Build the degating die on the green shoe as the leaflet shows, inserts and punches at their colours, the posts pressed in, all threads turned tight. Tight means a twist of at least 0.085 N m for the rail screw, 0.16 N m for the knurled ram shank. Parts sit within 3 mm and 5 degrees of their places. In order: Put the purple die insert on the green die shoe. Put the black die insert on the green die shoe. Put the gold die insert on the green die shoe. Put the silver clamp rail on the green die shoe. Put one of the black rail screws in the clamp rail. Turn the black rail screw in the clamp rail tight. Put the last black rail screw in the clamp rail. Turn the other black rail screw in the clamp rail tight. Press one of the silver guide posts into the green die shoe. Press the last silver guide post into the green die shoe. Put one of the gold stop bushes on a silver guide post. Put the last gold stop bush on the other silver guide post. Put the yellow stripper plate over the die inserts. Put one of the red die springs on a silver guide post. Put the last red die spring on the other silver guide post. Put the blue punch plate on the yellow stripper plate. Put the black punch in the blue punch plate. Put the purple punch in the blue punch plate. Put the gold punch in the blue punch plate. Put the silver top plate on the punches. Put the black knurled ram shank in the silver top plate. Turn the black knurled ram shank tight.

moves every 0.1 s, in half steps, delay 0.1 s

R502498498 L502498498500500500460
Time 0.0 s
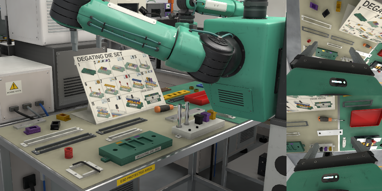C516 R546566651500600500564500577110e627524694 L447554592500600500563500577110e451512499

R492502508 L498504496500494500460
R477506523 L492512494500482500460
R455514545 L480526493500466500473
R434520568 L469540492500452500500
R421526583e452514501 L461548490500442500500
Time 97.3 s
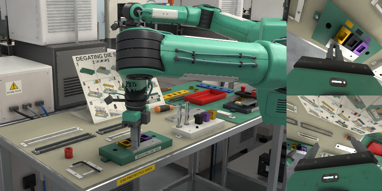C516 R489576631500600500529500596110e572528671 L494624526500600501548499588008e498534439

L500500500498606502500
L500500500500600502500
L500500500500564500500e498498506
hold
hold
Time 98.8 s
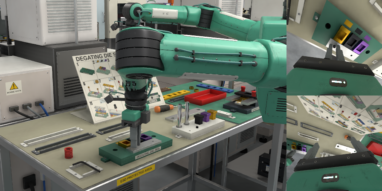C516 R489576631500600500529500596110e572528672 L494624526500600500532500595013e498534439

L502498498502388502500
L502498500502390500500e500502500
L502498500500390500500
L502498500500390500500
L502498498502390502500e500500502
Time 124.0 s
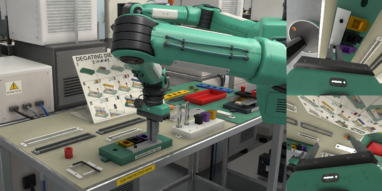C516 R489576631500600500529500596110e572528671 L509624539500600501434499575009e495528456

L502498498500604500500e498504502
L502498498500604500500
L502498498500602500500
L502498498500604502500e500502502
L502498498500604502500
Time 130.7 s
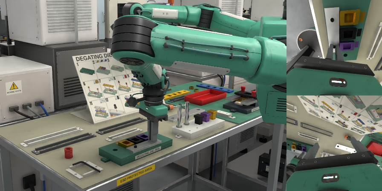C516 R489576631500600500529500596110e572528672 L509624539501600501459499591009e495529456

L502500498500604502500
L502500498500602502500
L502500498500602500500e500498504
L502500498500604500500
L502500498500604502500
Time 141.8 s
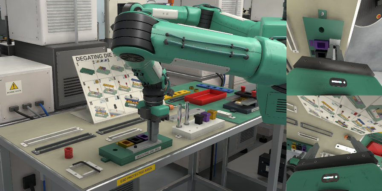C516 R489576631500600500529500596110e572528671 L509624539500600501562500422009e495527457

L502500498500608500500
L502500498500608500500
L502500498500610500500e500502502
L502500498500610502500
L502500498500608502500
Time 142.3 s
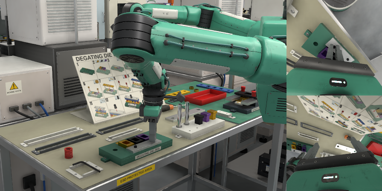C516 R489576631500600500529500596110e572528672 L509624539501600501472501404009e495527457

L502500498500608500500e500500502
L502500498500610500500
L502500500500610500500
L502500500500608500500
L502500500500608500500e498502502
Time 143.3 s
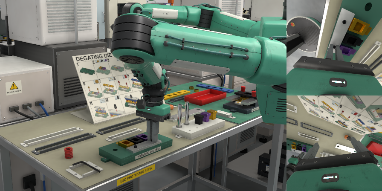C516 R489576631500600500529500596110e572528671 L509624539501600500427500568009e495528457

L502500498500608500500
L502500498500602502500
L502500498500596500500e500500504
L502500498500592500500
L502500498500588500500
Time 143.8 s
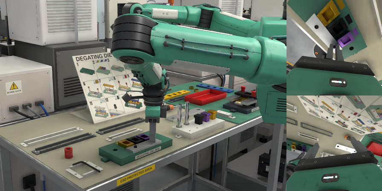C516 R489576631500600500529500596110e572528672 L509625539501600501516499599009e495528457

L502500498500568500500
L502500498500544502500
L502500498500532502500
L502500498500530500500
L502498498500494500500
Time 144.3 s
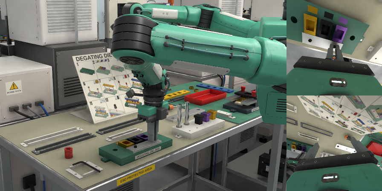C516 R489576631500600500529500596110e572528671 L509625539500600501566499575009e495528456

hold
hold
hold
hold
L500498500500488500510
L500496500500472500505
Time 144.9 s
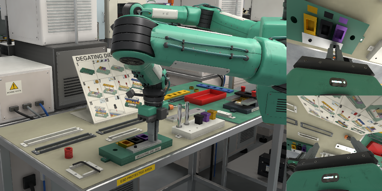C516 R489576631500600500529500596110e572528671 L509625539500600501564499577008e495529456

L502494498500446500500
L502496498502424500500e500498498
L502498498502414500500
L502500498500416500500
L502502498500436500500e500502504
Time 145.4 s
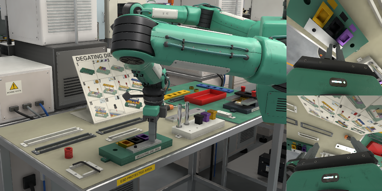C516 R489576631500600500529500596110e572528672 L509624539500600501516499599013e495528456

L500502500500462500487
L502500500500482500500
hold
hold
hold
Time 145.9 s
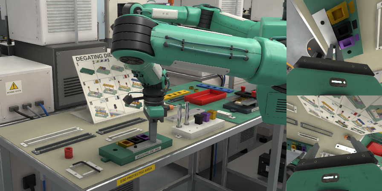C516 R489576631500600500529500596110e572528671 L509625539500600501482499598009e495528457

hold
L502498498500546500500
L502498498500594500500
L502498498500612500500e500498502
L502498498500612502500
L502498498500612502500
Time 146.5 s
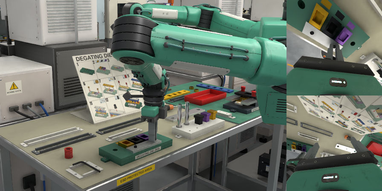C516 R489576631500600500529500596110e572528671 L509625539500600501545499589009e495528456

L502498498498604500500
L502500500498566500500
L502500500
hold
hold
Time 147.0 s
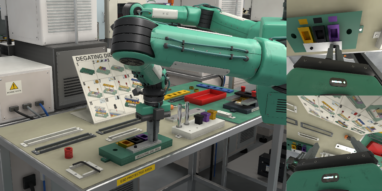C516 R489576631500600500529500596110e572528671 L509624539500600501588500548008e495529456

L502500500502502500510
L502500500502502500505e500496502
Le500494506
hold
L502488498
L502470498
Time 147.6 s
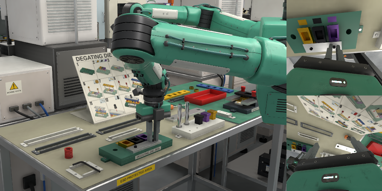C516 R489576631500600500529500596110e572528671 L509625540500600501588499547013e495528457

L502450498500498500500
L502434500
L508426506500494500500
L513424515500488500500
L520428527500480500517
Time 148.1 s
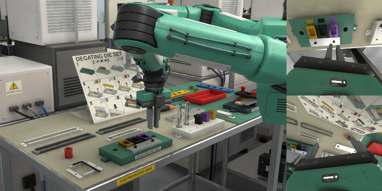C516 R489576631500600500529500596110e572528671 L509611540500600501587499549013e497521454

L528438540500470500500e506460540
L537452552500460500500e505462558
L544468564500454500500e504470572
L546484569500448498500e503482582
L548492573502446498500e507484588
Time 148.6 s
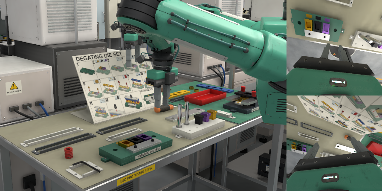C516 R489576631500600500529500596110e572528671 L518596552500600501568500573030e499510466

L550498573502446500500
L550500571500446500500
L546504567500448500500
L542510562502452500500
L535516548502462500500e516500561
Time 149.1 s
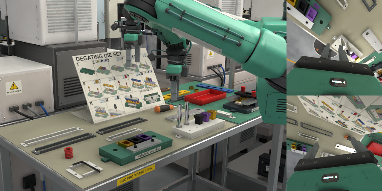C516 R489576631500600500529500596110e572528671 L531596572500600500524500597030e503506490

L522520529502474500500e511504543
L511516513502488500500e503508524
L504508502
hold
L502498498500500500500
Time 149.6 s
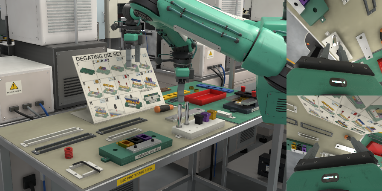C516 R489576631500600500529500596110e572528671 L536601580500600501503499600030e506506500

hold
L502506500
L500524500
L500536498500500498500
L502542498
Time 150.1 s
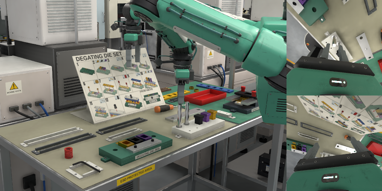C516 R489576631500600500529500596110e572528671 L536603580500600501503499600030e505508501

L502544498
L502544498
L502538496
L502530496
L500518498
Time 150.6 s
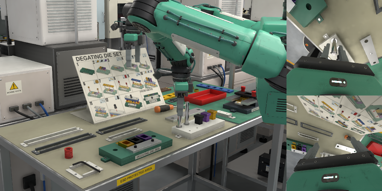C516 R489576631500600500529500596110e572528671 L536615580501600500503500600030e504515504

hold
hold
L502498498
hold
L502498498500500500470
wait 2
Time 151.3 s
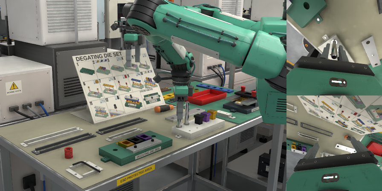C516 R489576631500600500529500596110e572528671 L536617580501600500503500600027e504517505

hold
L502490498e504492502
L502476498
L502462498
L500452496
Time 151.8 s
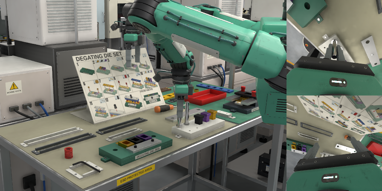C516 R489576631500600500529500596110e572528671 L536615580501600500503500600015e504514505

L489454485500498500500
L470458468500496500500
L451470449500494500500
L436482432500492500500
L425490420500490500500e485496413
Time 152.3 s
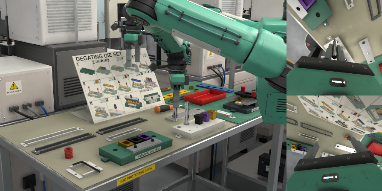C516 R489576631500600500529500596110e572528671 L529605574501600501500499600015e503509494

L419494417500488500500e489498409
L415496415498488502500e490504406
L415498413498488502500e494510406
L415498411500488500500e501508408
L415498411500488500500
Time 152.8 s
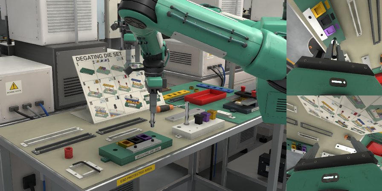C516 R489576631500600500529500596110e572528671 L507604553501600500490500599015e500509468

L417496415500490500500
L417498417498490502500
L425506422498490502500
L436516434500490500500e505518456
L457522454500494500500e501518476
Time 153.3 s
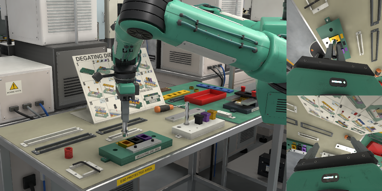C516 R489576631500600500529500596110e572528671 L484605530501600500480500598015e501513446

L483522481
L498520496
L502514502
hold
L504500500
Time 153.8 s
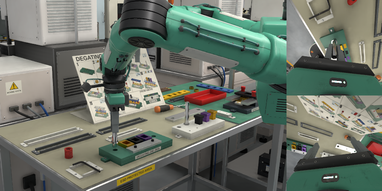C516 R489576631500600500529500596110e572528671 L478611525501600500477500597015e501517443

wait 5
L502498500
hold
hold
hold
L502500500
L502504502
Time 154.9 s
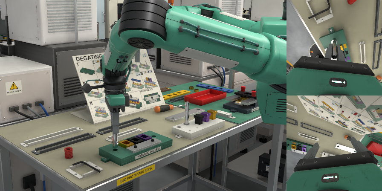C516 R489576631500600500529500596110e572528671 L478611525501600500477500597015e501517443

L502506502
L502508502
L502508500
L502508498
L502508498
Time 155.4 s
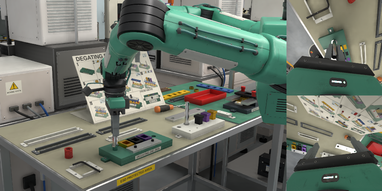C516 R489576631500600500529500596110e572528671 L478614525501600500477500597015e500518444

L502510500
L502510500
L502508500
L502506498
hold
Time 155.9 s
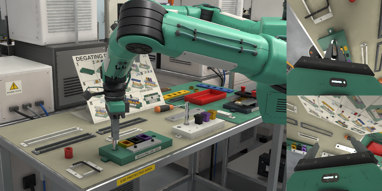C516 R489576631500600500529500596110e572528671 L478617525501600500477500597015e499520444

L502498500
hold
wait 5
L502504500
L502510500
L502516498
